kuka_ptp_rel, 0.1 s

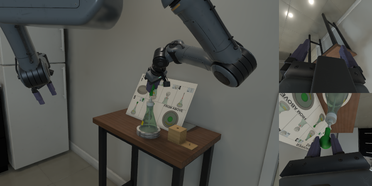R joints 18 43 -35 113 -45 -47 44, 510 -168 1116, 58 26 -77, -70 64 -31, 33. L joints 16 -7 36 89 47 -98 6, 452 405 1014, 24 -27 -93, 97 -2 25, 94. Torso joints 683. Base. Camera -491 -341 1343, 94 22 -25, 24 -97 5

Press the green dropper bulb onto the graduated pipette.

R: PTP_REL {A1 0.01, A2 -0.01, A3 0.04, A4 -0.07, A5 -0.01, A6 0.07, A7 0.03}
R: GRIP(21.9)
